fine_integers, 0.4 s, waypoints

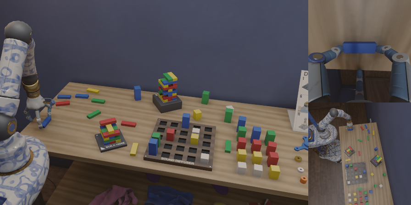R 434 120 10, 0 0 -100, -89 46 0, 86, tips 0 -52 147, 44 26 147, -44 25 147. Base. Camera -642 -711 915, 82 18 -54, 22 -98 0
43429,12026,1001,16361,-26766,24,8642,0,-5190,14683,4437,2602,14679,-4371,2489,14662,0,0,0

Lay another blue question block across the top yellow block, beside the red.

43400,11834,1898,16371,-26767,25,6409,0,-4514,14588,3754,2143,14586,-3675,2155,14563,-1,9,0
